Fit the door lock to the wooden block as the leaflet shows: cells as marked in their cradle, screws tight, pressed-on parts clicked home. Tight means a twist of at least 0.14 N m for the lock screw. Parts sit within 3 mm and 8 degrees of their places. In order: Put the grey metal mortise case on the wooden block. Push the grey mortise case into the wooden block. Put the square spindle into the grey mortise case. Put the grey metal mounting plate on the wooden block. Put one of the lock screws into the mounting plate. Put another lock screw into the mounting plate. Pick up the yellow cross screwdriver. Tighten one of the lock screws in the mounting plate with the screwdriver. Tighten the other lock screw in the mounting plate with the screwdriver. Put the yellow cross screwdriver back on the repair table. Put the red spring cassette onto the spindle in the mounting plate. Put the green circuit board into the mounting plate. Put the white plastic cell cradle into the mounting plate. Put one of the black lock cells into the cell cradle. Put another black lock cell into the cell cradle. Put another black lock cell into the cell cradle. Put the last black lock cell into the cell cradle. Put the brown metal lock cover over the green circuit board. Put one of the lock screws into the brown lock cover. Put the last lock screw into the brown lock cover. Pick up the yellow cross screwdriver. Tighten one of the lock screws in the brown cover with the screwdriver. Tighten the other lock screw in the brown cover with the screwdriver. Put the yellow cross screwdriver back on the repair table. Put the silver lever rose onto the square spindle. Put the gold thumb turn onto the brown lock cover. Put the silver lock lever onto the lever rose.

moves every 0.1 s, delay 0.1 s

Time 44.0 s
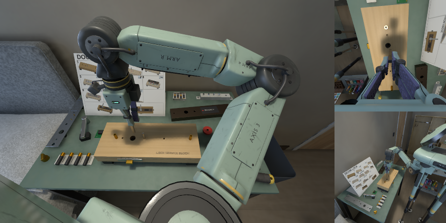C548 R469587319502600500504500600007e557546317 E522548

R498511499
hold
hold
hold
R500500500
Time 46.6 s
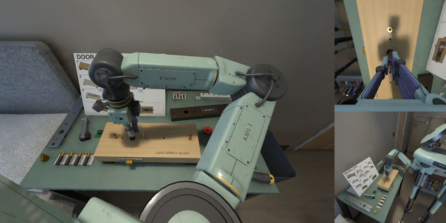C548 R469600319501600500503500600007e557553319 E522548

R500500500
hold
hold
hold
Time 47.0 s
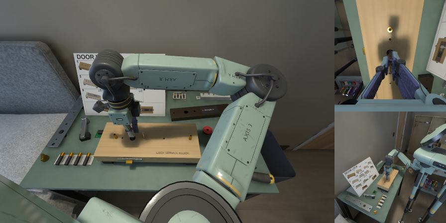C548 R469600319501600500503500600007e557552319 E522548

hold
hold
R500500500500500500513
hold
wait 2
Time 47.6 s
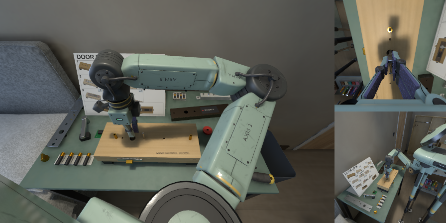C548 R469600319501600500503500600014e558553319 E522548

hold
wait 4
R501500499
hold
R500500500
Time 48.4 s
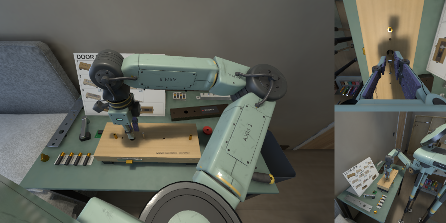C548 R469600318501600500503500600020e558553319 E522548

hold
hold
R500492500
R500482500
R496471502500497500500
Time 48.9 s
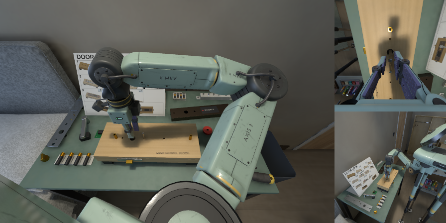C548 R469595319501600500503500600020e557551319 E522548

R489463505500494500500
R474471511500488500500
R459486518500480500500
R451500523500476500500
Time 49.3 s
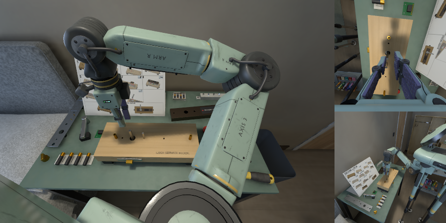C548 R456585324501600500480501598020e546546324 E522548

R447507525500474500500
R445512525501473500500
R444515525501472501540
R445517525501473501540e449508511
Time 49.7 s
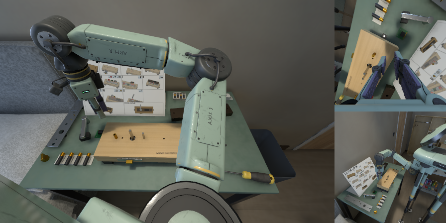C548 R435589334501600499448501585020e522549333 E522548

R445519526501473501540
R444519526501472501540
R444520526501472501537
R445520526501473501500
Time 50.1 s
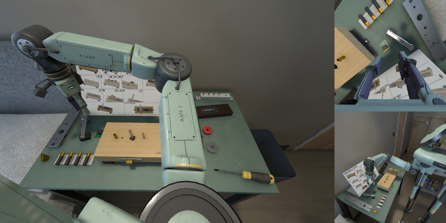C548 R411596345501600499418502557050e498554335 E522548

R445519526501472501500
R446520525501473501500
R449520524502475502500
R456521521502478502500
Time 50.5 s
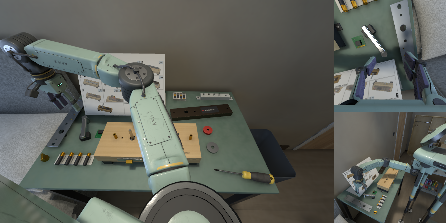C548 R388604356501600499402501521070e472559330 E522548

R464521517502482501500
R476521511502489501500
R490521505501495501500
R498515503
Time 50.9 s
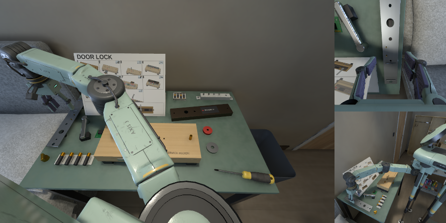C548 R378614361500600499400500502070e459564323 E522548

hold
R500500500501500500500
R500500500
R500501500
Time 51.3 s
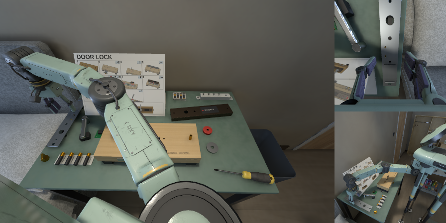C548 R378615361500600500400500502070e459564324 E522548

R500504496
R501509492
R501516492
R501521495500501500500
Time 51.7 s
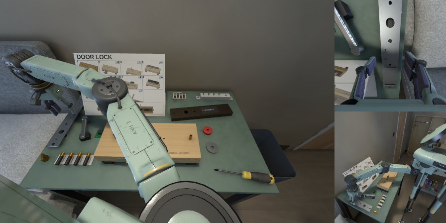C548 R378619359500600501400500502070e461566326 E522548

R500521497
R500518499
R500510500
hold
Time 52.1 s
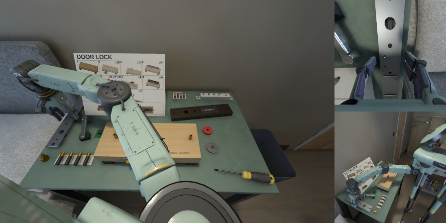C548 R378626358500600501400500503070e462570326 E522548

hold
R500500500500500500460
R500500500500500500460
R500500500500500500460
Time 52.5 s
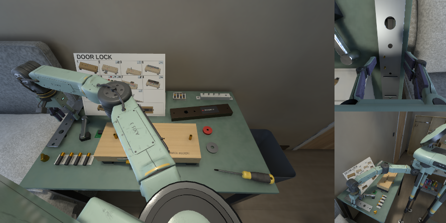C548 R378626358500600501400500503063e463570326 E522548

R500500500500500500460
R500500500500500500460
R500500500500500500490
R500500500500500500490
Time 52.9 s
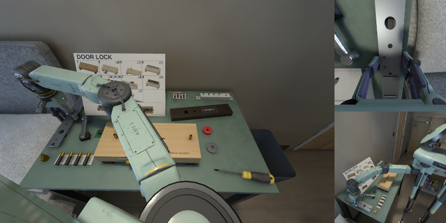C548 R378626358500600501400500503054e463570326 E522548

R500500500500500500490
hold
hold
R500490500
R500478500
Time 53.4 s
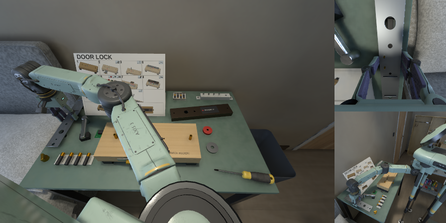C548 R378626358500600501400500503054e462569326 E522548

R500462500
R500451500
R500446499
R501446498
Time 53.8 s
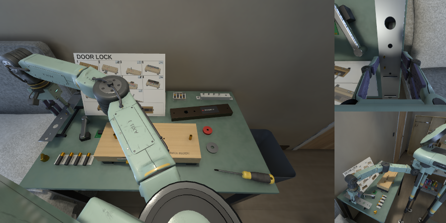C548 R378609358500600500400500503054e460560324 E522548

R502446497
R504445494
R510449487
R517456478
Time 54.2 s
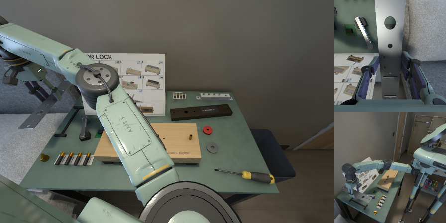C548 R379585356500600500400500503054e459548320 E522548

R524473469
R530492463
R537502460499502500500
R545503460498506499500
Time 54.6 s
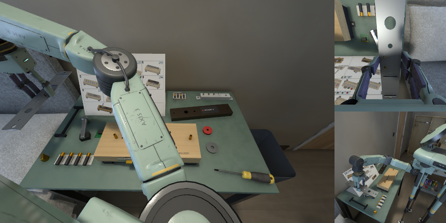C548 R390576342500600502400499503054e478544327 E522548

R553502464498512499500e553503516
R558502474498519500500
R562503486498525500500
R565503494499530499500
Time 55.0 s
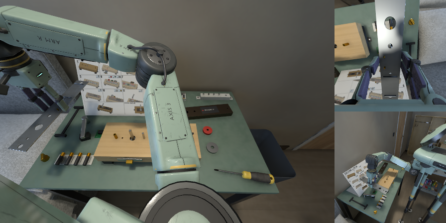C548 R413578328499600501403499525054e503545333 E522548

R566502499499532499500
R565502502499533499500
R567503502499536499500
R567502498499536500500
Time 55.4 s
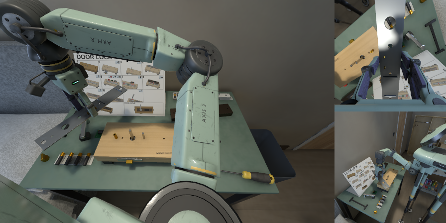C548 R445579328500600501431499572054e532543328 E522548

R566502493499536500500
R564503488499535499500
R560504485499533499500
R555505483499531499500
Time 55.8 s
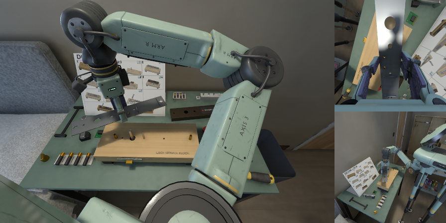C548 R472581323500600501476499597054e559542314 E522548

R545511484499526500500
R531518488499517500500
R518523493499510499500
R508525497
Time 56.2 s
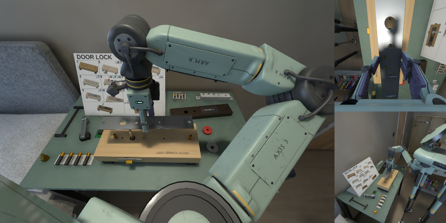C548 R486587318500600500503500600054e573546302 E522548

R501523500
R500520500500499500500
R500513500
hold
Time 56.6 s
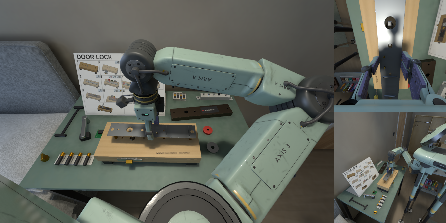C548 R487597318501600500504500600054e574550302 E522548

hold
hold
R500499500
R500500500
R500502500500499501500
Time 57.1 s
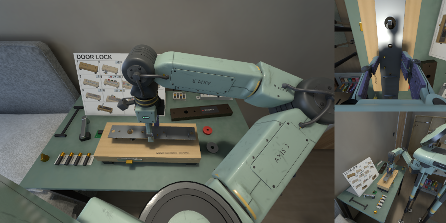C548 R487598318501600500504500600054e575550302 E522548

R500503500500498501500
R500504500
R500505500
R500505500
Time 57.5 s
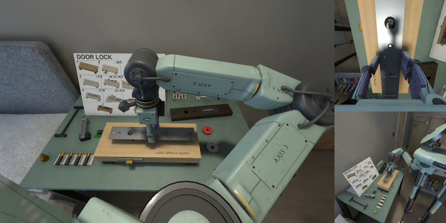C548 R487600318500600500502500600054e575552302 E522548

R500504500
R500504500
R500504500
R500504500
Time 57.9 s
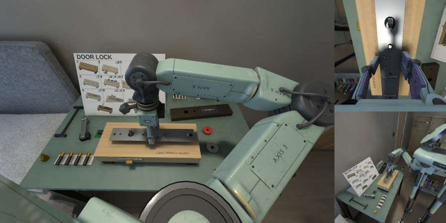C548 R487602318500600500502500600054e575553302 E522548

R500504500
R500504500
R500504500
R500504500
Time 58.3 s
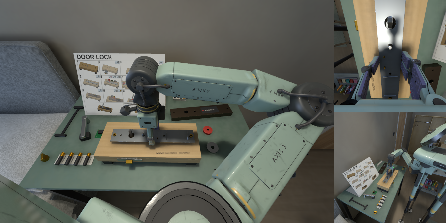C548 R487604318500600500502500600054e576554302 E522548

R500504499
R500504499
R500504500
R500505500
